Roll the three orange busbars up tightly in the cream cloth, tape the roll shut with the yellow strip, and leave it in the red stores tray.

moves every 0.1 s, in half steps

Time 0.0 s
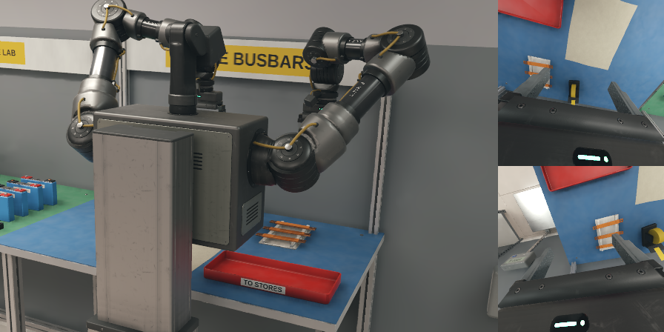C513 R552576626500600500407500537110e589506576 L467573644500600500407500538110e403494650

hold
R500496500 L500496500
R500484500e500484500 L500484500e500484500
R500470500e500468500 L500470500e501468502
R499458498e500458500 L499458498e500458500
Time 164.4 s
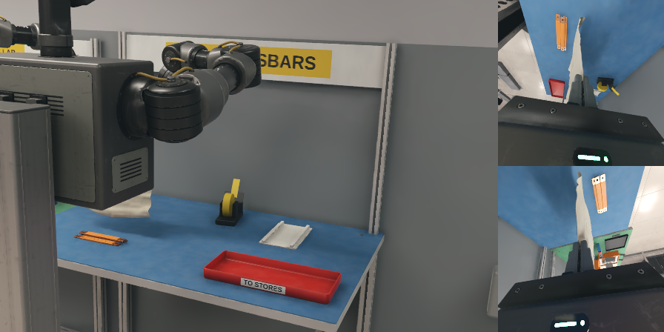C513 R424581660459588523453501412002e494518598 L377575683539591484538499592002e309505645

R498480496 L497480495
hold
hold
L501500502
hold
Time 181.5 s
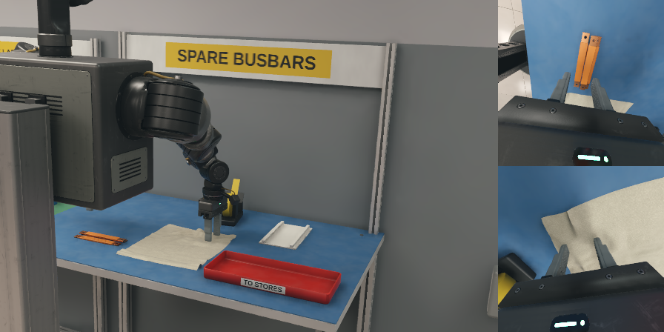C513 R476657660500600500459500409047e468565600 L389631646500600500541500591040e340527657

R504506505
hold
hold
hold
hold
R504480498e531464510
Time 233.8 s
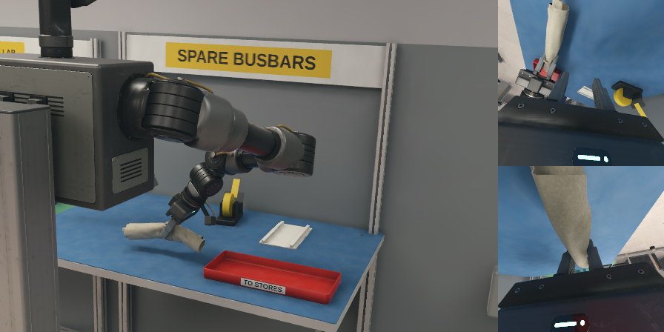C513 R445642624447582521463499407021e528569572 L431614656548586482513513598044e338550656

L489488611517482499500
L489496615517482499500
L489502620517480499500
L492502607515482500500
L495500566511490499500
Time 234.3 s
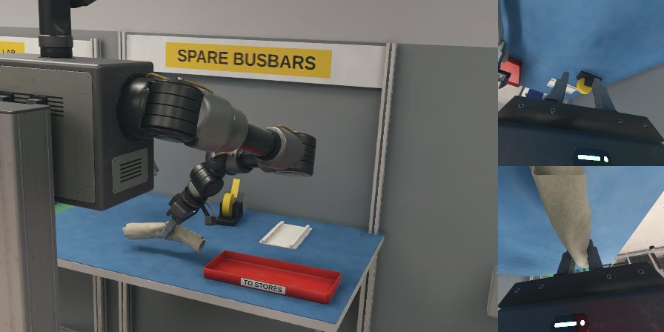C513 R445642624447582521463499407021e528569572 L428613687550586503496499600044e339547657

hold
L500500500503498501500
hold
hold
hold
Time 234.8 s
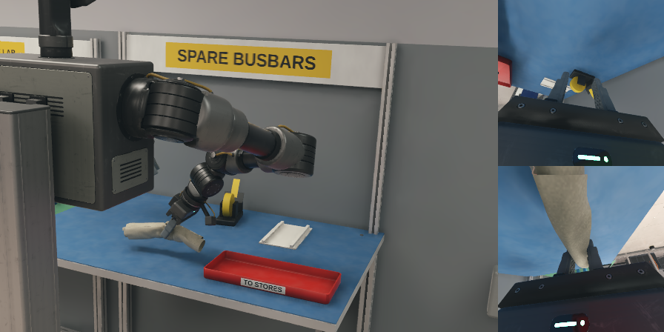C513 R445642624447582521463500407021e528569572 L428613690550586506494496600044e340547657

hold
R500498500
R498498501 L501500497
hold
R500498500
hold
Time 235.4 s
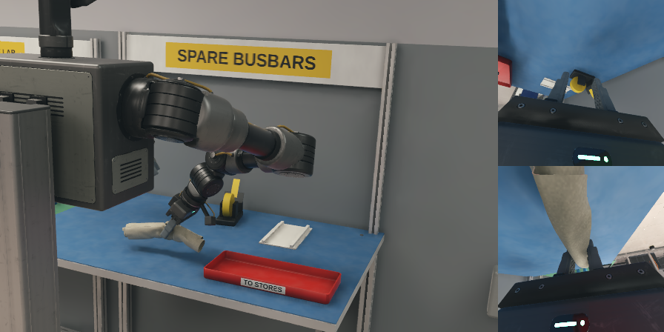C513 R445642624447582521463500407021e528569572 L428613690550586506494496600044e340547657

hold
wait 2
B501500498
B503500496
B505500494
B506500492
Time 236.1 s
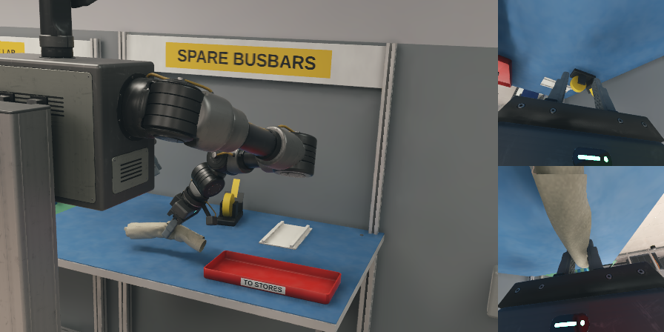C513 R446642625447582521462500407021e529569572 L430613690550586506495496600044e342547658

B507500490
B509500489
B509500488
B510500487
B510500487
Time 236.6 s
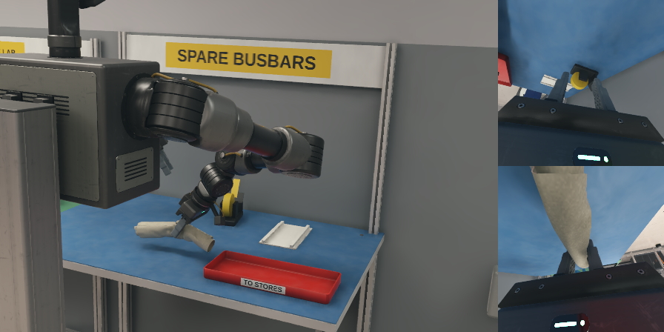C513 R453642627448582524458500409021e533569570 L440613693550586504500496600044e350547665

B510500487
B510500487
B510500487
B509500488
B508500489
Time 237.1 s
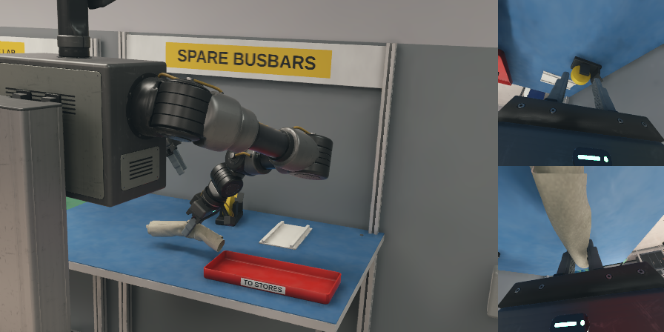C513 R460642629449582526454499411021e538569569 L450613696550587501505496600044e359547672

B506500492
B505500493
B504500495
B503500497
hold
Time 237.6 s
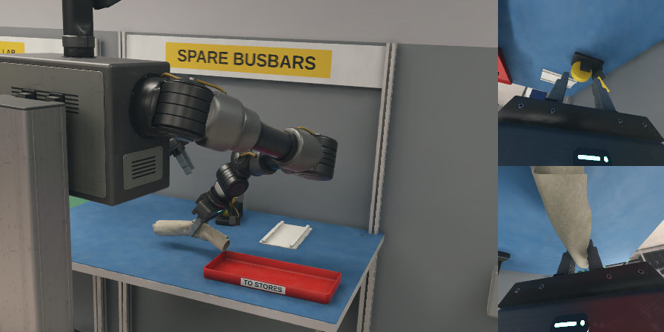C513 R464642630450582527452500412021e540569568 L455613697550587500507496600044e364547675

B501500499
B502500497
B504500495
B505500493
B507500491
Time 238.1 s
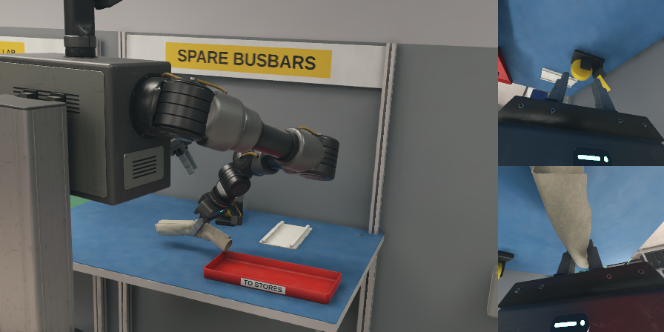C513 R465642630450582528451500413021e541569567 L458613697550586499508496600044e367547677

B508500489
B509500488
B510500487
B510500487
B510500487
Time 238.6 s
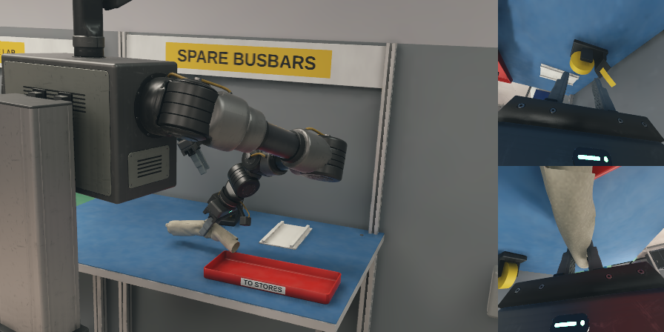C513 R473642632451582530447499416020e545569565 L469613699550586497513496599044e376547683

B510500487
B510500487
B509500488
B507500490
B506500492
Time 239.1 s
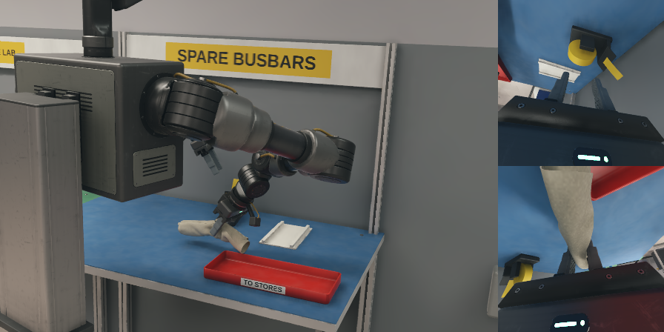C513 R480642633453582532443499418020e549569563 L479613700550587495517496598044e385547688

B505500494
B504500495
hold
B502500498
B503500496
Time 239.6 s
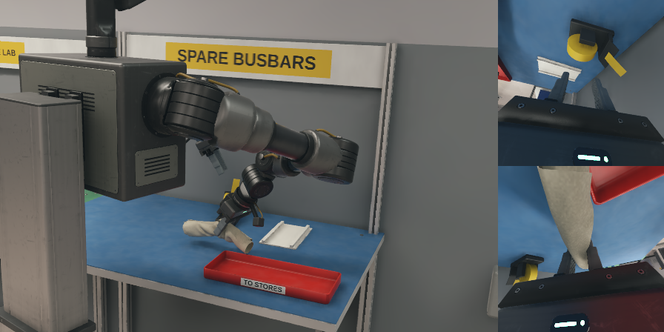C513 R483642633453582533441499419020e551569562 L483613701550587494519496598044e389547690

B505500493
B506500492
B505500494
hold
hold
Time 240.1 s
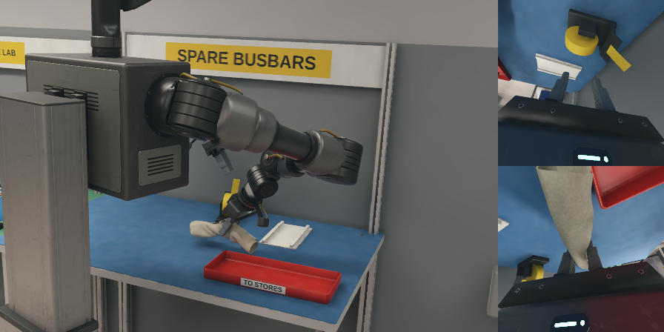C513 R486642633454582534440499420020e553569561 L488613701549587493521496598044e394547692

hold
hold
hold
hold
hold
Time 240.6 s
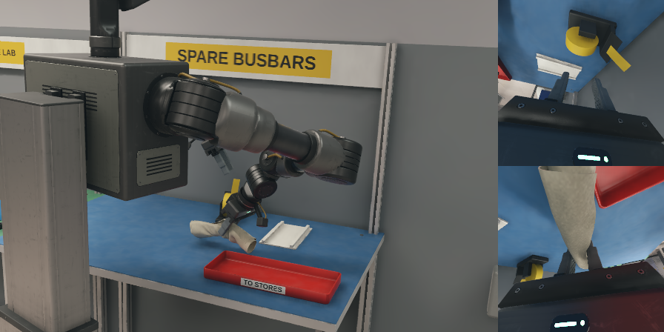C513 R486642633454582534440499420020e553569561 L488613701550587493521496598044e393547692

hold
hold
hold
hold
hold
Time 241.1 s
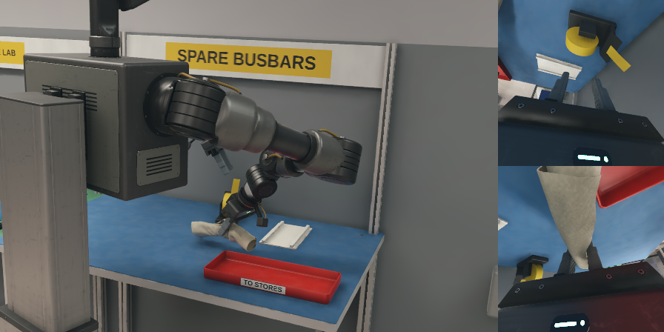C513 R486642633454582534439499420019e553569561 L487613701550586493521496598044e393547692

hold
hold
hold
hold
hold
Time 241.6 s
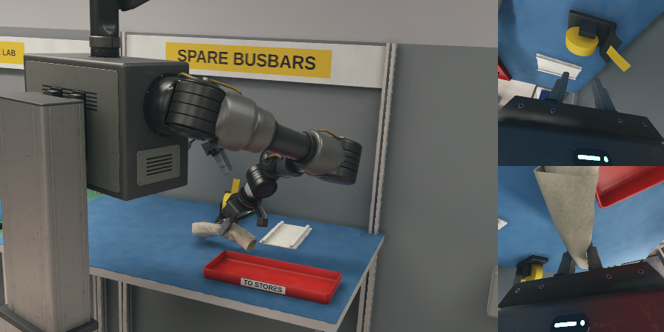C513 R486642633454582534440499420020e553569561 L487613701550586493521496598044e393547692

hold
hold
hold
hold
hold
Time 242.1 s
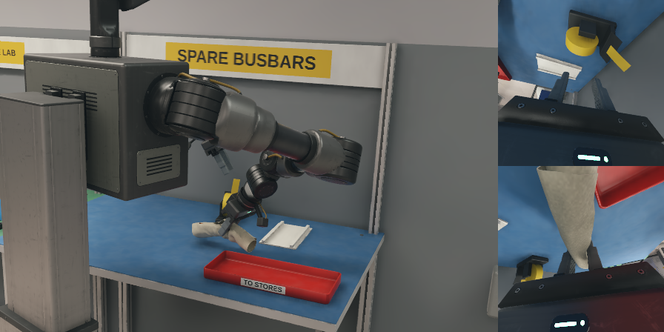C513 R486642633454582534440499420020e553569561 L487613701550586493521496598044e393547692

hold
hold
hold
hold
hold
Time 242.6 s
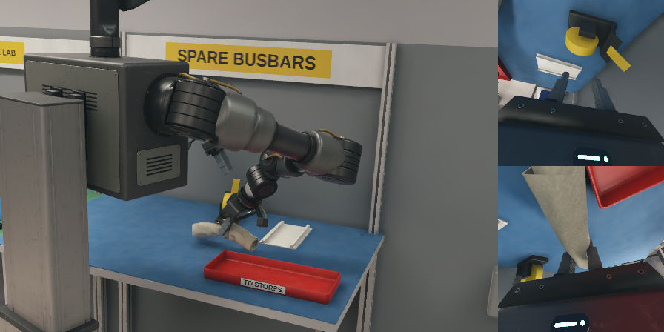C513 R486642633454582534440499420020e553569561 L487613701550586493521496598044e393547692

hold
hold
hold
hold
hold
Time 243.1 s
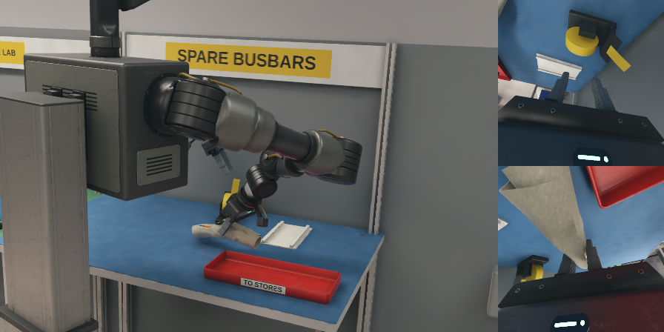C513 R486642633454582534440499420018e553569561 L487613701550586493521496598044e393547692

hold
hold
hold
hold
hold
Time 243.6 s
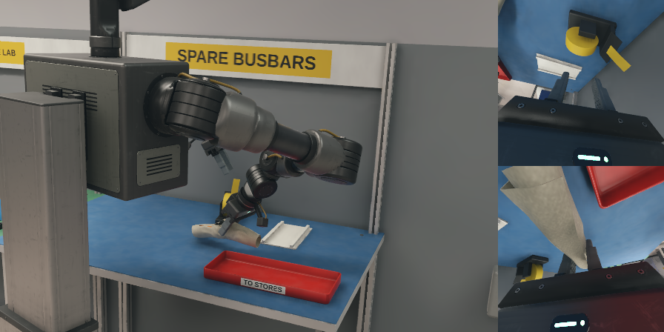C513 R486642633454582534440499420018e553569561 L487613701550586493521496598044e393547692

hold
hold
hold
hold
hold
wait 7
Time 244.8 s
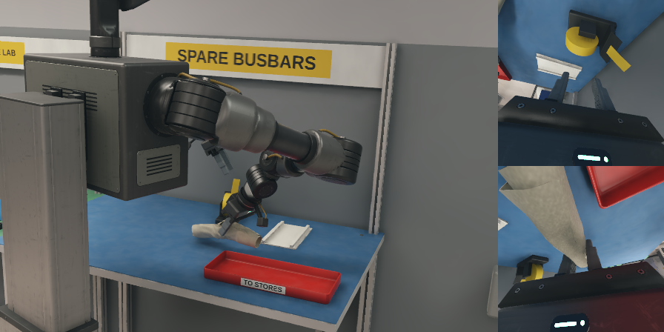C513 R486642633454582534440499420018e553569561 L487613701550586493521496598044e393547692

hold
hold
hold
hold
hold
hold
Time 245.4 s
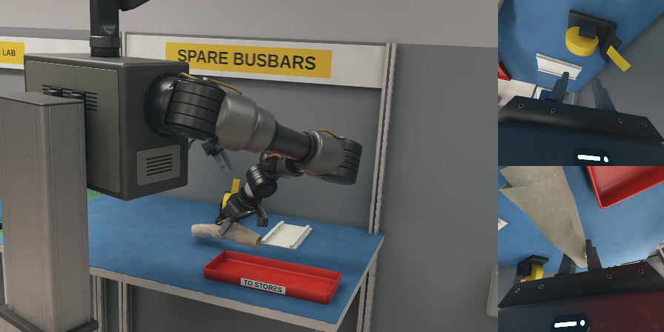C513 R486642633454582534440499420018e553569561 L487613701550586493521496598044e393547692

hold
hold
hold
hold
hold
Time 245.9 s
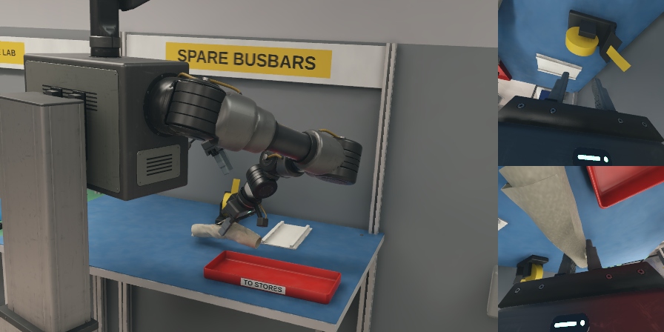C513 R486642633454582534440499420018e553569561 L487613701550586493521496598044e393547692

hold
hold
hold
hold
hold
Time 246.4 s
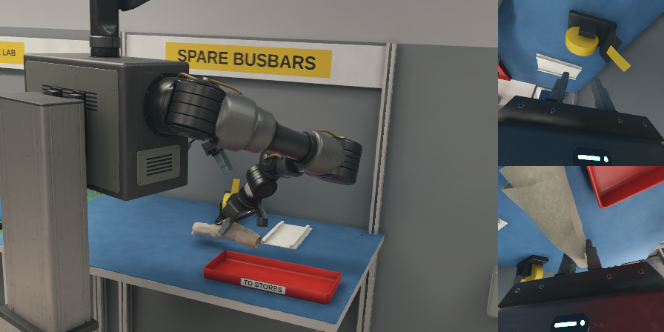C513 R486642633454582534440499420018e553569561 L487613701550586493521496598044e393547692

hold
hold
hold
hold
hold
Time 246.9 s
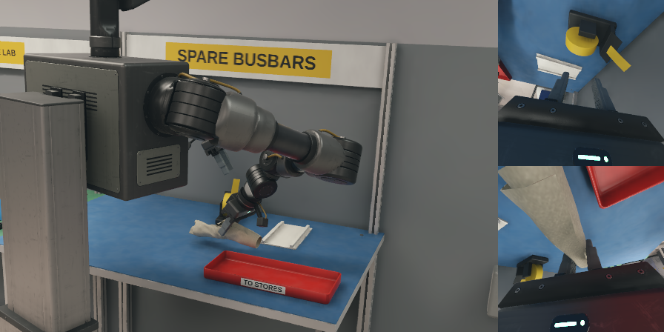C513 R486642633454582534440499420018e553569561 L487613701550586493521496598044e393547692

hold
hold
hold
hold
hold
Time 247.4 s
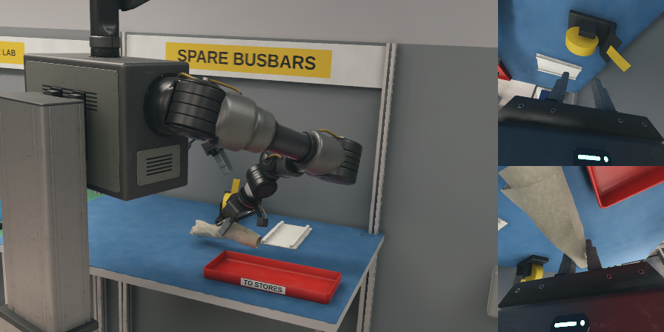C513 R486642633454582534440499420018e553569561 L487613701550586493521496598044e393547692

hold
hold
hold
hold
hold
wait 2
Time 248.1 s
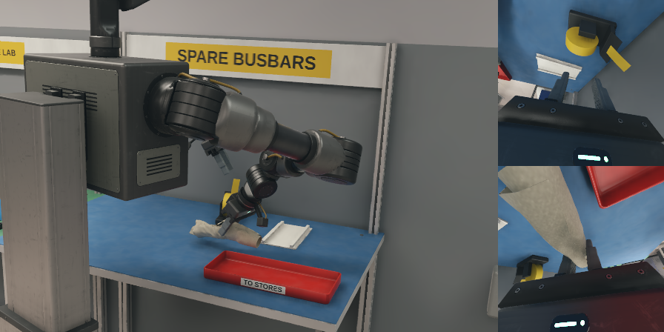C513 R486642633454582534440499420018e553569561 L487613701550586493521496598044e393547692

hold
hold
hold
hold
hold
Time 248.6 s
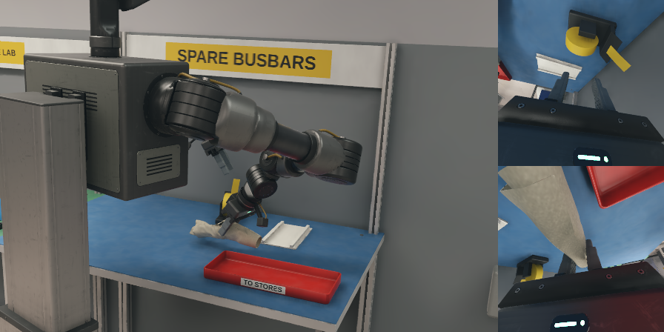C513 R486642633454582534440499420018e553569561 L487613701550586493521496598044e393547692

hold
hold
hold
hold
hold
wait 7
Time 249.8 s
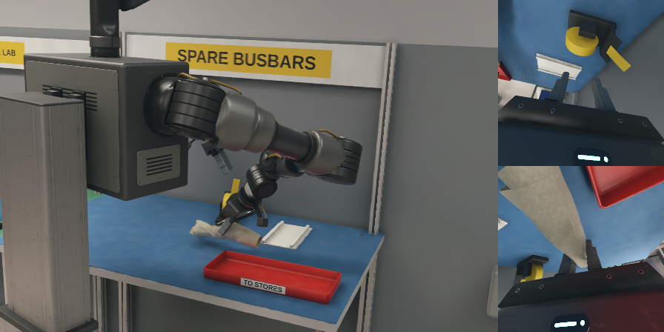C513 R486642633454582534440499420018e553569561 L487613701550586493521496598044e393547692

hold
hold
hold
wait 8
R493508514 L472504462
R487520528 L446508426500502500518
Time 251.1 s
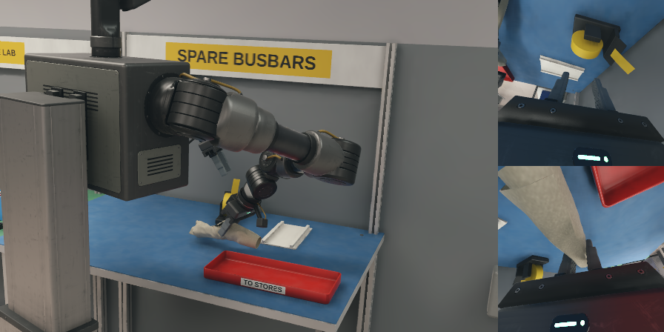C513 R485644635454582534440499420018e552569562 L484614695549587493521496598044e390548693

R484524532 L437518412503508497500
R485520529 L446528411506514493500
R491520519 L455542406507524492500
R500522509503502501500 L465550404510532489500e457538493
R503522501 L467554405512534488500
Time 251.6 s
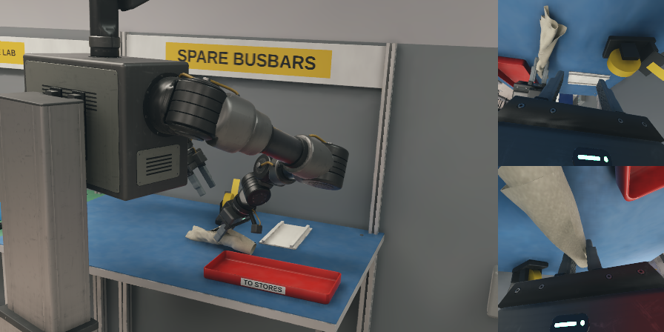C513 R483650641454582535439499420018e546574567 L471624671554583489540486591062e375557693

R502522499502500499500 L466554403511534486500
R500512500 L465554406511534486500
L465550415510530489500
L479530450506518493500
L494510483
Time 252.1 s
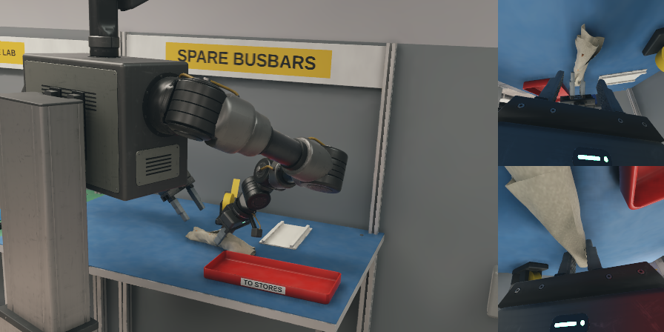C513 R483652641454581536440501420018e546576566 L464635651558579483558474577062e367569689

hold
L502500499
R499504498
hold
hold
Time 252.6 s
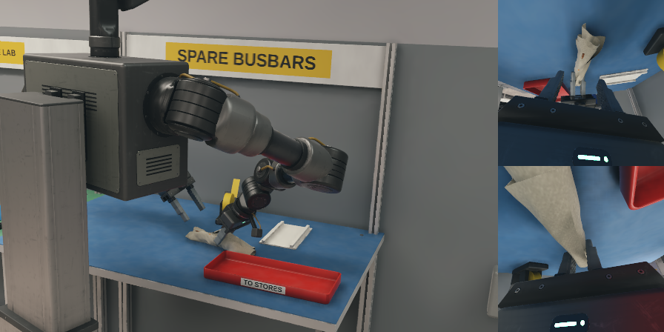C513 R483652641454581535440501420018e546576566 L464635651558579482558474577062e367570689

hold
hold
R499508498497500499505
R499512498
R499516498
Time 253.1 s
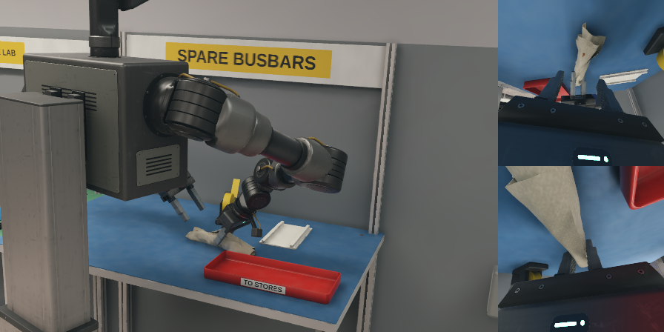C513 R483652641454581535440501420019e546575567 L464635651558579482558474577062e367570689

R499518498
R499520498
R499522498
R501522497497500499500
hold
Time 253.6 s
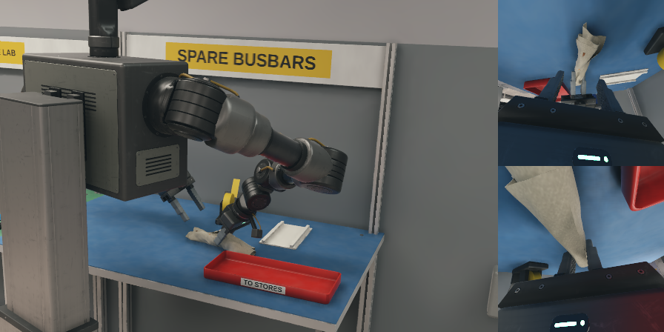C513 R483652641454581536440501420019e546576566 L464635650558579483558474577062e367570689

hold
hold
hold
R501500502500500500500
hold
hold
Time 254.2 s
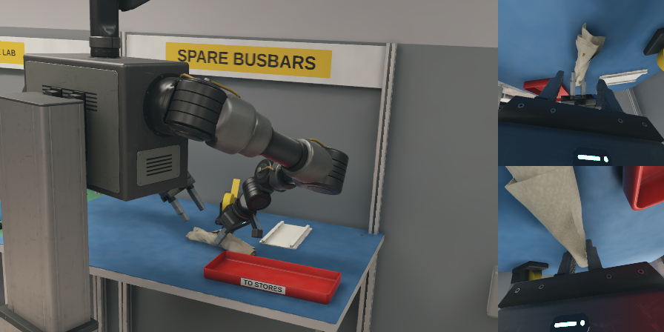C513 R483652641453581536440501420019e546576566 L464635651558579482558474577062e367570689

hold
hold
R500498500
hold
hold
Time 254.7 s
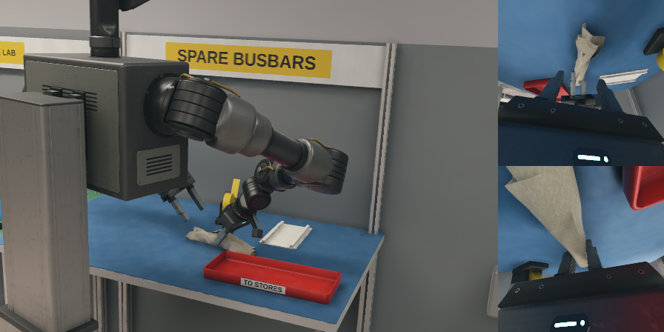C513 R483652641454581536440501420019e546576566 L464635651558579482558474577062e367570689

hold
hold
hold
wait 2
R500500500500500500510
R499500498500500500508
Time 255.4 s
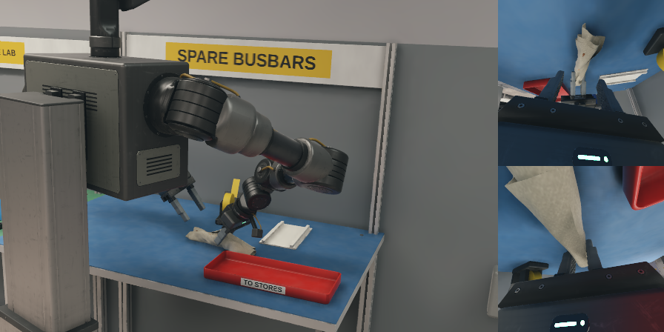C513 R483652641454581536440501420022e546576566 L464635651558579482558474577062e367570689

hold
hold
hold
hold
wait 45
R500508500
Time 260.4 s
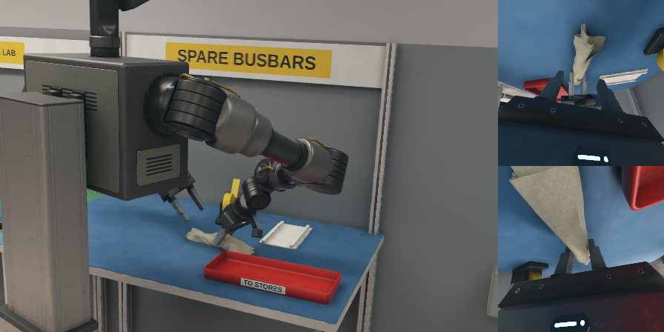C513 R483652641454581536440501420027e546576566 L464635651558579482558474577062e367570689

R499522498497500499500
R498522496
R502508499497502499500
hold
hold
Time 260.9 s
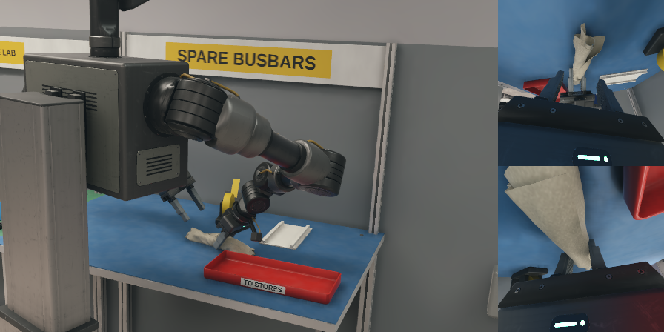C513 R483655641454582535439500420027e545577567 L464635651558579482558474577062e367570689

R500500500
hold
hold
R500500500500500500503 L520516491501498517494
L540530482503496536500
R507500497 L551534477505496544500
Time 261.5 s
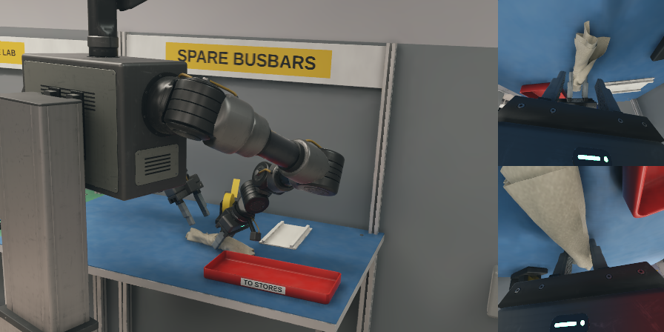C513 R482655641454582535439500420030e545577567 L469639648545588484560483578056e381569689

R513502494 L549532477508496545500
R512500492 L543532478508496545500
R508498490 L535530481506494541500
R507498492 L525528486504496527500
R506500495 L516528491503498512500
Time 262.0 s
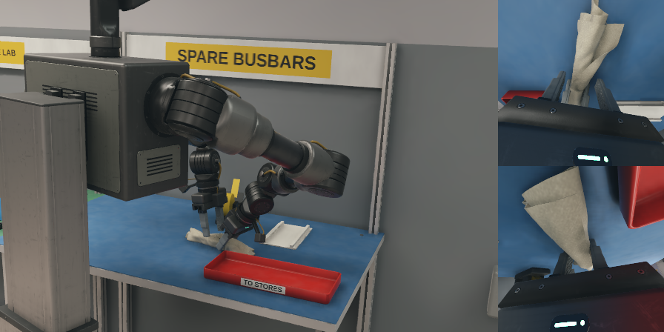C513 R485655639454582535439500420030e546577564 L479648643515598489560500580056e416565680

L508532494502500504500
R500500500 L505532497
L504530498
L503528497
L501518497
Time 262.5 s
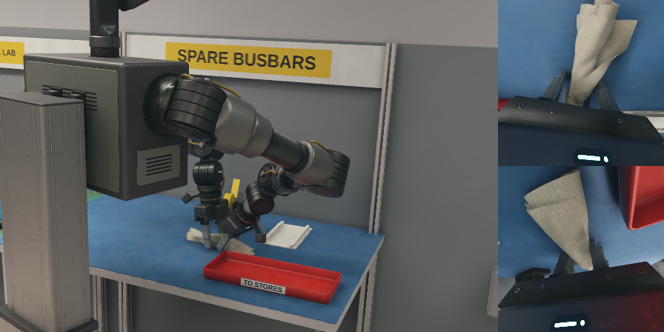C513 R486655638454582535439500420030e547577564 L480656643514599490560500580056e419570676

L502506499500500500493
hold
L500498500500500500493
L500498500500500500493
hold
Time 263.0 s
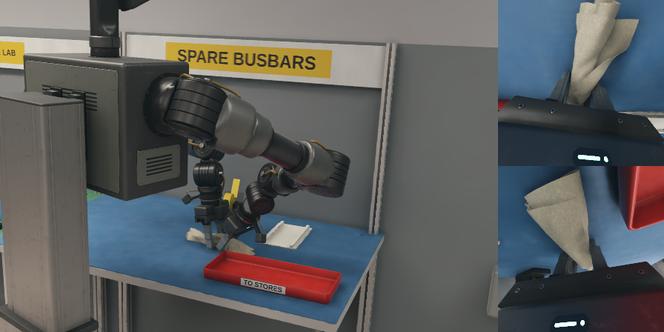C513 R486655638454582535439500420030e547577564 L480656643513599490560500580042e419571676

L500500500500500500493
hold
L499500498500500500493
hold
L500500500500500500493
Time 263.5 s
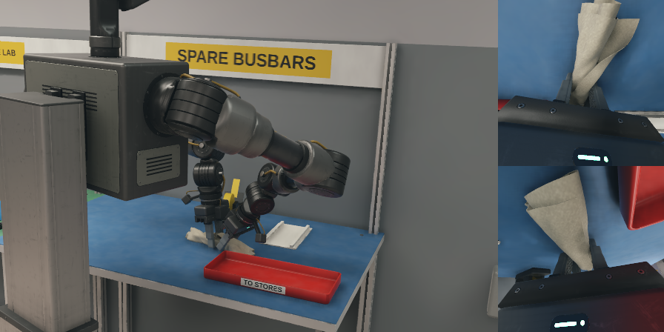C513 R486655639454582535439500421030e547577564 L481656642514599490560500580024e419571676

hold
L498502501500500500493
hold
hold
hold
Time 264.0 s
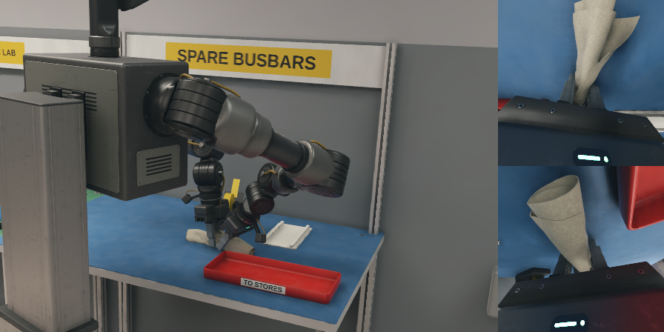C513 R486655638454582535439500420030e547577564 L481656642514598490560500580021e419570676

L498504501500500500493
L498504501500500500504
L500504500500500500504
hold
hold
hold
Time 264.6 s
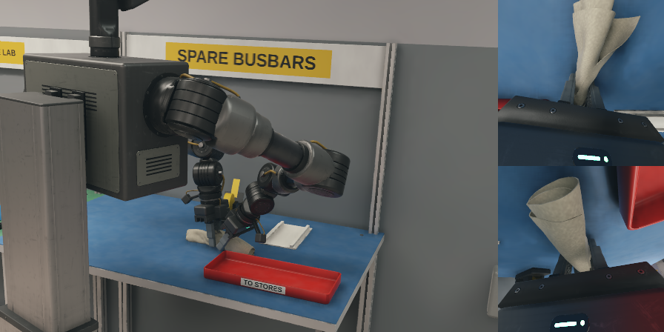C513 R486655638454582535439500420030e547577564 L480656642514598489560500580020e419570676

hold
hold
hold
hold
hold
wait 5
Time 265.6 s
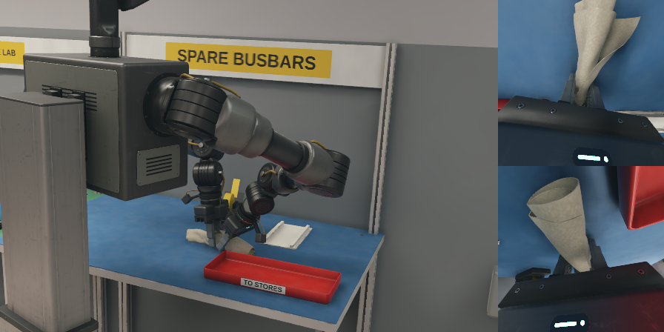C513 R486655638454582535439500420030e547577564 L480656642514598489560500580019e419570676

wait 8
R500500500500500500530
hold
hold
hold
hold
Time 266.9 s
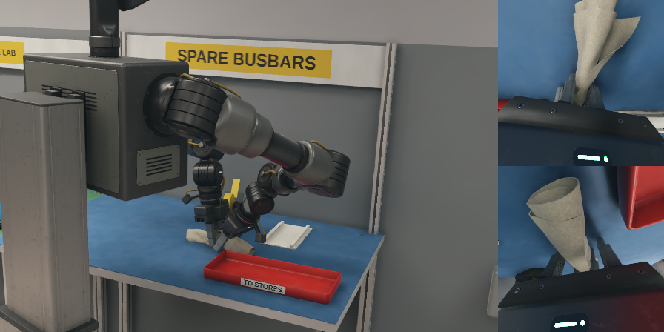C513 R486655638454582535439500420060e547577564 L480656642514598489560500580020e419570676

hold
hold
R510484493
R526460479
R529438471511500491500
R522428472529500478500
